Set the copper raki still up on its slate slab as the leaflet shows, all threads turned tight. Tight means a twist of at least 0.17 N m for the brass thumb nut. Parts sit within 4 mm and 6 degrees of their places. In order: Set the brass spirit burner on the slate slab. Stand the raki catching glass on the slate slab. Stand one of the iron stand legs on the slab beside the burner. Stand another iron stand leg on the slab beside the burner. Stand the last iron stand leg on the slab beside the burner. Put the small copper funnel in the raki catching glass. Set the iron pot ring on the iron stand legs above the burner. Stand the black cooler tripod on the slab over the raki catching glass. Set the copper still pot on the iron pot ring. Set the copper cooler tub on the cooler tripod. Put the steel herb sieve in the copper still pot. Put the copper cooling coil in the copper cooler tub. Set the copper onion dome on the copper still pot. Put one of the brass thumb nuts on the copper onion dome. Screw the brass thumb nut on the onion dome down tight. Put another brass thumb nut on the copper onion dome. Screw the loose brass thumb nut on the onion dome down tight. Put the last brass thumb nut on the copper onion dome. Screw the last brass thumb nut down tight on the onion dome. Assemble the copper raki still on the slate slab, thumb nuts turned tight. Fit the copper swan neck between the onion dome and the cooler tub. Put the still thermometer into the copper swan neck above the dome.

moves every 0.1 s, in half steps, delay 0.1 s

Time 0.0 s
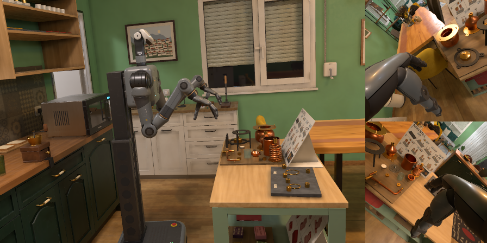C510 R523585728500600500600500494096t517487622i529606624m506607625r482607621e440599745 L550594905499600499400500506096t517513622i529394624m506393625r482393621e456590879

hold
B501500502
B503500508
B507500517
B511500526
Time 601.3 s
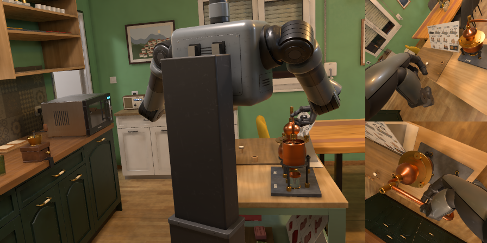C510 R622580648417522551528596505005t517536623i524558624m506557624r486543556e612541540 L522540674500600499435499424017t517477608i526431609m506456575r487460567e459547605

R499504498
R502500499e496502501
hold
hold
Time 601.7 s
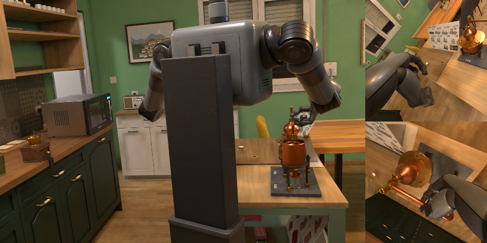C510 R622580648417523551529596504005t517536623i524557624m506557624r486543556e612541540 L522540674500600499435499424017t517477608i526431609m506456575r487460567e459547605

hold
R499500498
hold
R501500497
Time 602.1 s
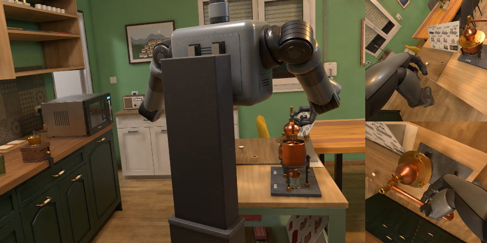C510 R622580648417523551529596504005t517536623i524558624m506557624r486543556e612541540 L522540674500600499435499424017t517477608i526431609m506456575r487460567e459547605

R501500497502498499500
hold
R503500497500498500500
hold
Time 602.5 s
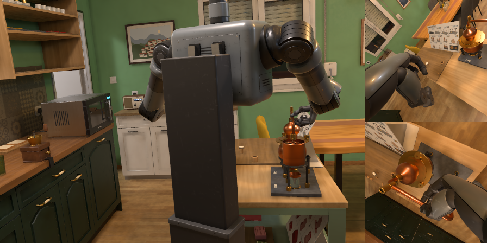C510 R622580647417522550529596505005t517536623i524558624m506557624r486543556e612541540 L522540674500600499435499424017t517477608i526431609m506456575r487460567e459547605

hold
hold
R501500497500498500500
R504500499
R504500499500498500500
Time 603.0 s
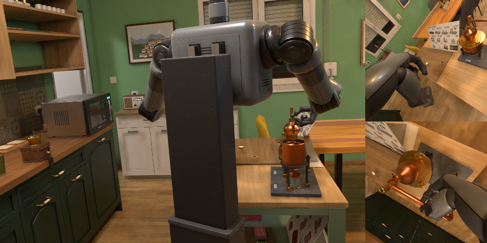C510 R622580647416522549529596505005t517536623i524558624m506557624r486543556e613540541 L522540674500600499435499424017t517477608i526431609m506456575r487460567e459547605

R506500498500498500500
hold
hold
hold
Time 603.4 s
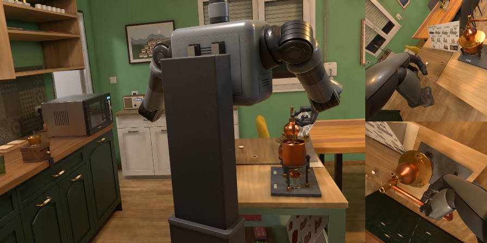C510 R623580647415522548528596505005t517536623i524558624m506557624r486543556e613539541 L522540674500600499435499424017t517477608i526431609m506456575r487460567e459547605

R499500498
R499500498500498500500
hold
hold
Rt504528488i499482492m500487493
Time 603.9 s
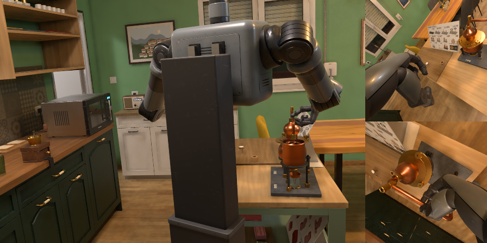C510 R622580647415522548528596506005t517536623i524558624m506557624r486543556e613539542 L522540674500600499435499424017t517477608i526431609m506456575r487460567e459547605

Rt501510497i500494498m500495498
Rt500499500i500501500m500501500
Rt500499500i500501500m500501500
Rt500499500i500502500m500502500
Rt500499500i500502500m500502500
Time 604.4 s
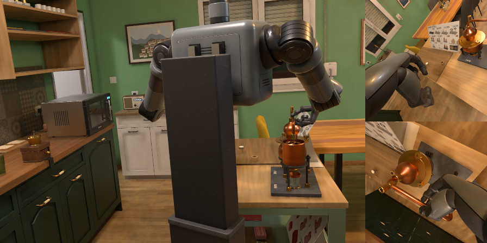C510 R623580647415522548528596506010t517533623i525560624m506559625r486543556e613539542 L522540674500600499435499424017t517477608i526431609m506456575r487460567e459547605

Rt500495500i501506500m500506500r500499502
Rt499490500i501509500m500510500r500498505
Rt499492500i501507500r500497506
Rt500496500r500498507
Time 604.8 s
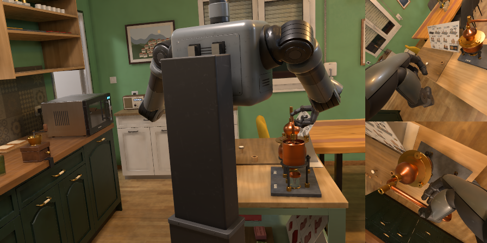C510 R623580647415522548528596506019t517529623i525565624m506564625r487542558e613539541 L522540674500600499435499424017t517477608i526431609m506456575r487460567e459547605

Rr500499505
Rr500500504
hold
hold
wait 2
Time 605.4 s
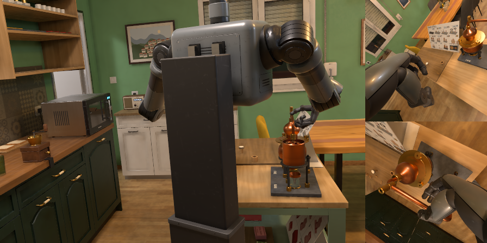C510 R622580647415522548528596506028t517524623i525569624m506569625r487540566e613539541 L522540674500600499435499424017t517477608i526431609m506456575r487460567e459547605

R502498499
R517494489
R533484479
R537460478
R527432481
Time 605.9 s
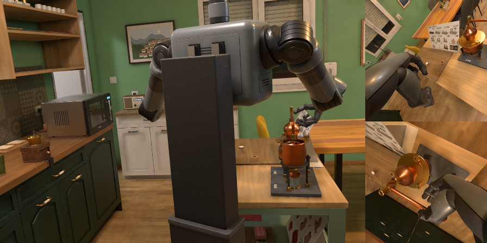C510 R627578645415522548528596506028t517524623i525569624m506569625r487540566e615539540 L522540674500600499435499424017t517477608i526431609m506456575r487460567e459547605

R516416490
R503414497
R498428501
R498450501
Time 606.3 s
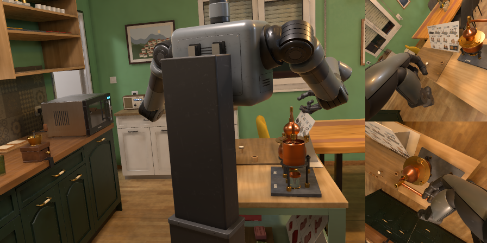C510 R630560643415522548528596506028t517524623i525569624m506569625r487540566e618537539 L522540674500600499435499424017t517477608i526431609m506456575r487460567e459547605

R500476500
R502492499
hold
R500500500
